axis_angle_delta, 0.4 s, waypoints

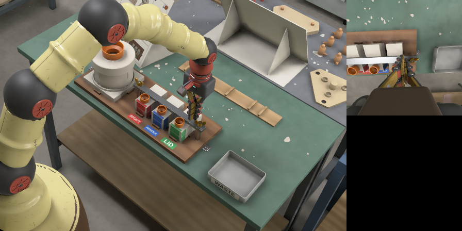R 660 -19 107, 1 0 -100, 15 -99 1, 0. Camera -153 -745 1316, 46 47 -75, 76 -65 6

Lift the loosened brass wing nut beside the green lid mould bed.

position: 0.1 -2.5 2.0; rotation: 0.04 0.01 -1.00 8.1; gripper: 3.2
